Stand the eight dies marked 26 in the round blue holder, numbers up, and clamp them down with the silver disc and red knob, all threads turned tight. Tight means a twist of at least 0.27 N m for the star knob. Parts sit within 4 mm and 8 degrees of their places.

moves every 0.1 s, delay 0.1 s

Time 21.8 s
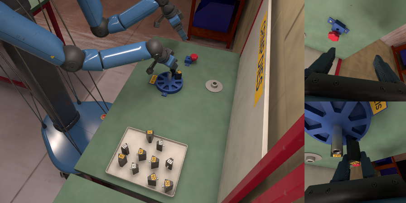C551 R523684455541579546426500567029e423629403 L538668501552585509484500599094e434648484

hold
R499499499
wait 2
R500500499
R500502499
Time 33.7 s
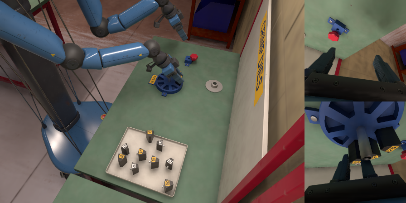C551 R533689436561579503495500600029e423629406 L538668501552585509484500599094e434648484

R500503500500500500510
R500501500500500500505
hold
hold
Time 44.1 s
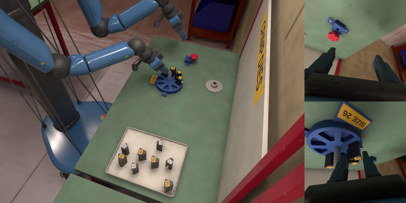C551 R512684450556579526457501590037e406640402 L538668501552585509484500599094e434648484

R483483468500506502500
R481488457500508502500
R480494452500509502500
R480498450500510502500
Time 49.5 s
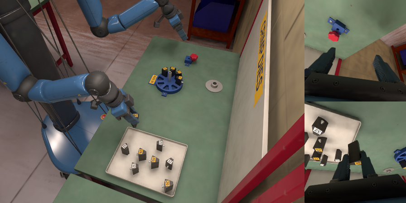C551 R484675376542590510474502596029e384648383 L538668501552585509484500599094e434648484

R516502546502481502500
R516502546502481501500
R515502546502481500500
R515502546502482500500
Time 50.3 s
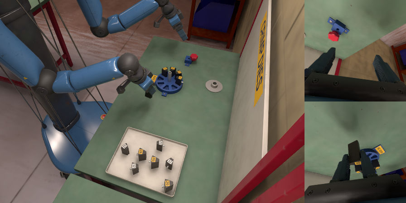C551 R497678414530589534428497570029e402643388 L538668501552585509483500599094e434648484

R516502545505482497500
R516502545505482496500
R515503544504482495500
R514504540504484495500
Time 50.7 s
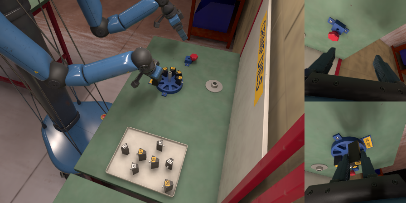C551 R504680434523585547412498547029e412638393 L538668501552585509483500599094e434648484

R512505534504487496500
R508507524503491497500
R505509513502495498500
R502507505
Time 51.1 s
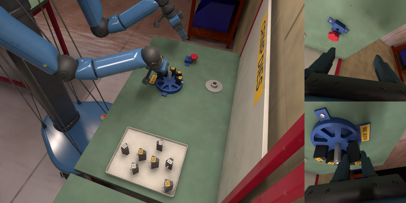C551 R508684445519582554406500534029e418634397 L538668501552585509484500599094e434648484

hold
R500499499
R500499499
hold
R500500500
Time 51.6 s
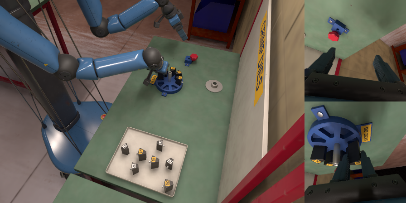C551 R508685446519582554406500534029e419634397 L538668501552585509484500599094e434648484

R500502500
R500504500
R500504500
R500504500
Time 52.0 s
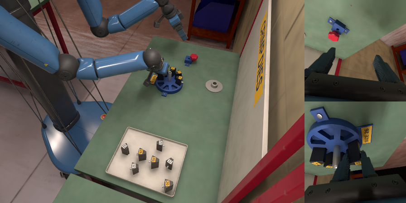C551 R508687446519582554406500534029e419634397 L538668501552585509484500599094e434648484

R499504500
R499504500
R500505500
R500503500
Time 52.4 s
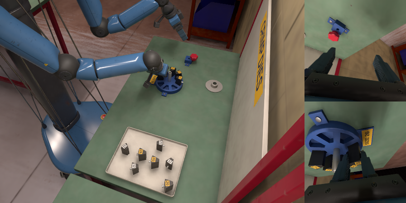C551 R508690446519582554406500534029e419634397 L538668501552585509484500599094e434648484

R500503500500499500510
R500501500500499500508
hold
hold
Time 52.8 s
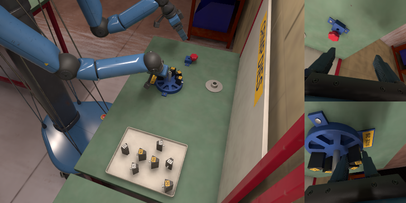C551 R508690446519582554406500533039e420633397 L538668501552585509484500599094e434648484

hold
hold
hold
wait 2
R498489497
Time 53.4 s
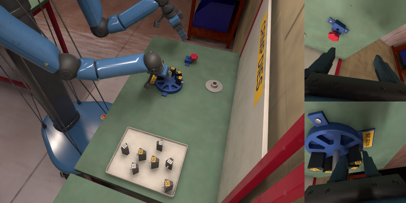C551 R508690446519582554406500533037e420633397 L538668501552585509484500599094e434648484

R497478492499501500500
R498475483498506503500
R498479473497512508506
R499485462495519512500
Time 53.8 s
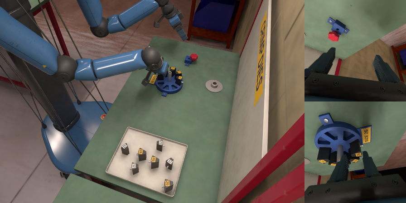C551 R507680436519585548411494545037e417635395 L538668501552585509484500599094e434648484

R500491454493525515500
R501496451492529515500
R502498449491530514500
R502500448491530512500
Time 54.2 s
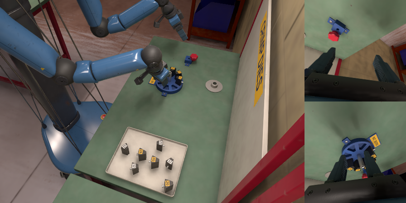C551 R508678417517593532436486576043e419635391 L538668501552585509484500599094e434648484

R502501449491530510500
R501502449490531509500
R501503449490531507500
R502502449490531505500
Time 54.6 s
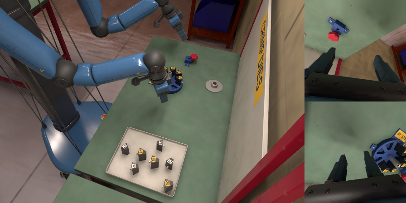C551 R508679395514598511479492597043e421633387 L538668501552585509484500599094e434648484

R502502449490532503500
R502502449490532502500
R501502449490531500500
R502501449489531498500
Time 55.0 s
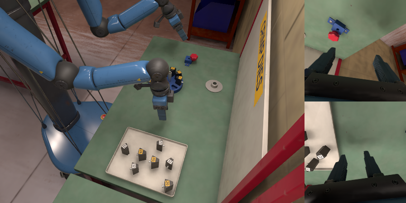C551 R509680372512599490527506596043e423632383 L538668501552585509484500599094e434648484

R501501449489532497500
R501501449489531495500
R501501449488530494500
R502500450488530492500
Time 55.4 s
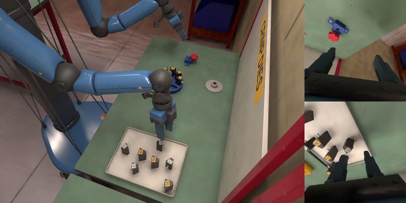C551 R510680349508595469569517571043e426629378 L538668501552585509484500599094e434648484

R502501450488530490500
R502501449488529488500
R502502451488527487500
R502502455489524487500
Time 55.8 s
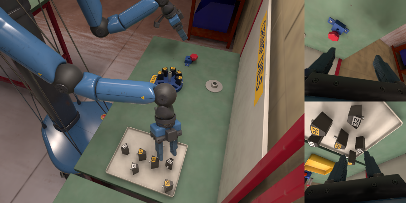C551 R511681327505586450594512531043e430625373 L538668501552585509484500599094e434648484

R501503462490521488500
R501504471492515491500
R501505482495509494500
R500503491
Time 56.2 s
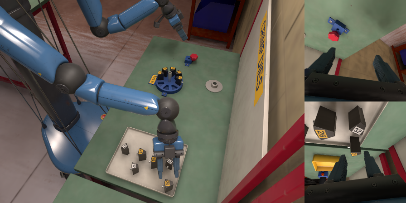C551 R512683314503579439600501506043e434621370 L538668501552585509484500599094e434648484

R500501497499501499500
hold
hold
R500504499
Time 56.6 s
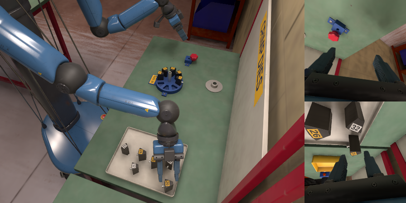C551 R512684313503579438600500506043e434620369 L538668501552585509484500599094e434648484

R501509498500499500500
R501513496
R500515495501499500500
R500512496
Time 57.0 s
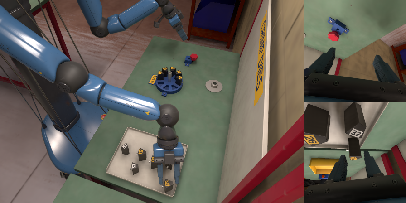C551 R512689311504579439600500507043e436618368 L538668501552585509484500599094e434648484

R500507497500500500460
R500504499500500500460
R501501500500500500460
R500500500500500500466
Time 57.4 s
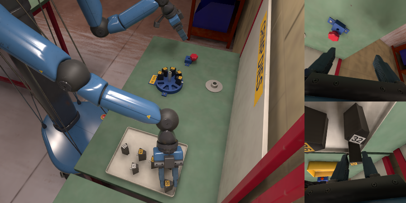C551 R512691311504579439600500507029e438615367 L538668501552585509484500599094e434648484

hold
hold
R500497500
R500488500
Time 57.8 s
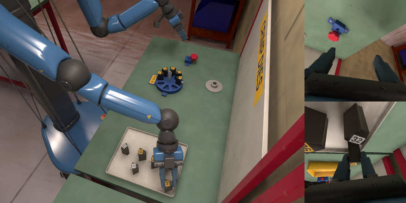C551 R512691311504579439600500507029e438616367 L538668501552585509484500599094e434648484

R501476502500499500500
R501469510502495501500
R501467521504490503500
R503472535506483505500
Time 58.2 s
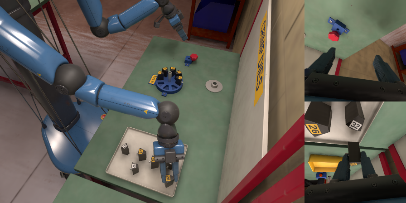C551 R512680315507581442599502515029e431623370 L538668501552585509484500599094e434648484

R506480547508478506500
R506489555509475507500
R507495560509473506500
R507500562508472504500
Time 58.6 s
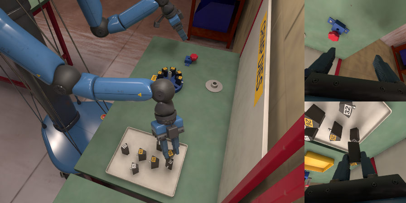C551 R515674338517589458587507550029e426629376 L538668501552585509484500599094e434648484

R507502562508471502500
R506503562507471501500
R506504562506471500500
R507504563505471498500
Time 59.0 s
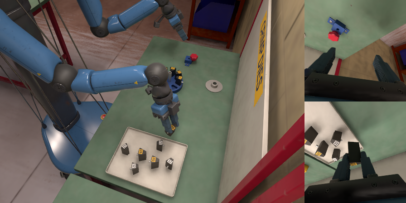C551 R517676365530593478557501582029e421633383 L538668501552585509484500599094e434648484

R507504563504471497500
R507503563503471495500
R506503563502471494500
R506502562501471492500
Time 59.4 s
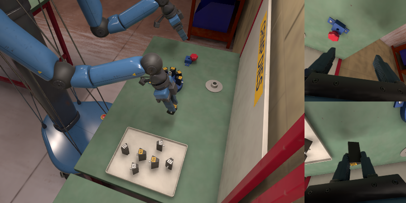C551 R520678392541591498517495598029e417636389 L538668501552585509484500599094e434648484

R507502562501471490500
R506504561501472489500
R506504559500474489500
R505505552499478489500
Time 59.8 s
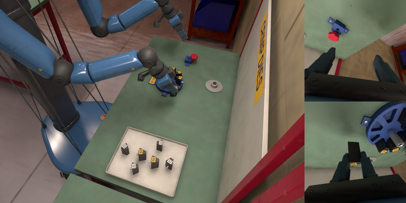C551 R523680418551584518475495597029e414637394 L538668501552585509484500599094e434648484

R504506541499482490500
R502509526499489493500
R501510514500495497500
R500507505500498499500
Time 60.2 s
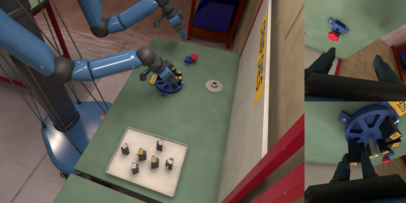C551 R524684431555579526457500590029e414637397 L538668501552585509484500599094e434648484

hold
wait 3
R500499500
R500501500
R500503499
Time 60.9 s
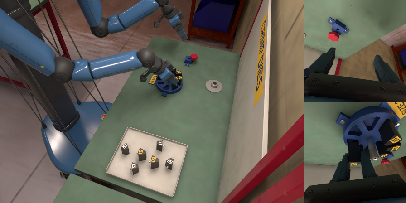C551 R524685431555579527457500590029e414637397 L538668501552585509484500599094e434648484

R500504499
R500504500
R500504500
R499504500
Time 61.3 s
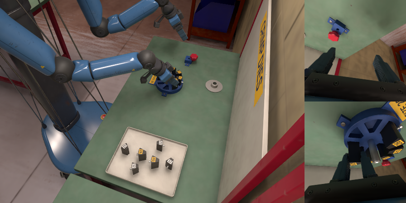C551 R524687431555579526457500590029e414637397 L538668501552585509484500599094e434648484

R499505500
R500504500
R500502500
R500502500500500499510
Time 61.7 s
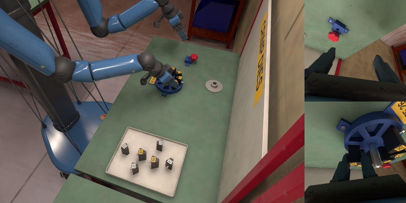C551 R524690431555579527457500590029e414637397 L538668501552585509484500599094e434648484

R500501501500500499508
hold
hold
hold
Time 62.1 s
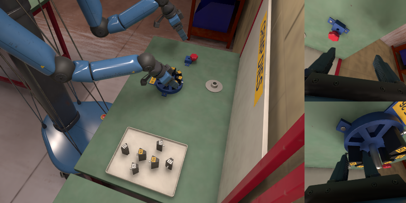C551 R524690431556579527457500590037e414637397 L538668501552585509484500599094e434648484

R499500499
hold
hold
hold
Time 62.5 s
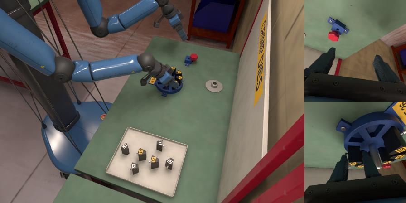C551 R524690431556579527457500590037e414637397 L538668501552585509484500599094e434648484

R497490499
R493481496500501501500
R489480489500503501500
R487485480500506502506
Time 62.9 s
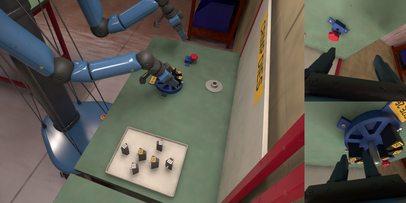C551 R522685430556579526458500591037e411639396 L538668501552585509484500599094e434648484

R483491466500510503500
R479495454499514504500
R476498448499517504500
R475499447499518503500
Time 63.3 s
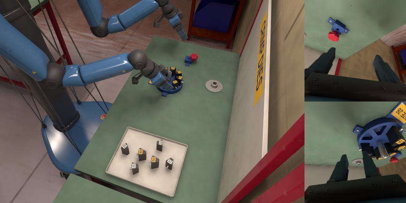C551 R514681413555582516474499597041e402643391 L538668501552585509484500599094e434648484

R475500446499518502500
R476500446499518501500
R476500446499518501500
R476501446499518500500
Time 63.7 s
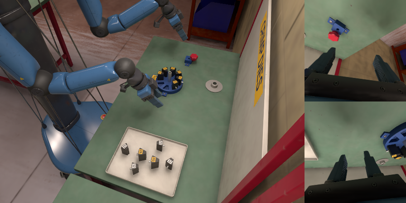C551 R503681390556583500501499600043e391646386 L538668501552585509484500599094e434648484

R476501445499518499500
R476500445499518499500
R476500446498518498500
R476502447498518497500
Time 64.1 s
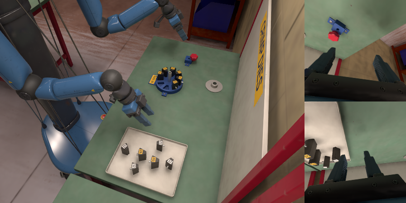C551 R493681366554583485527500596043e382648384 L538668501552585509484500599094e434648484

R478503451499516497500
R482503457499514497500
R488505468499510498500
R493506479499506499500
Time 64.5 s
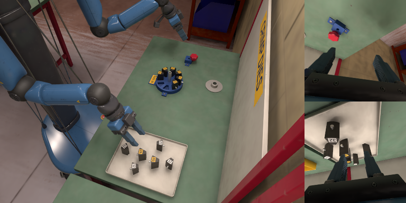C551 R484682346553580471548499588043e377649384 L538668501552585509484500599094e434648484

R497504490499504499500
hold
hold
hold
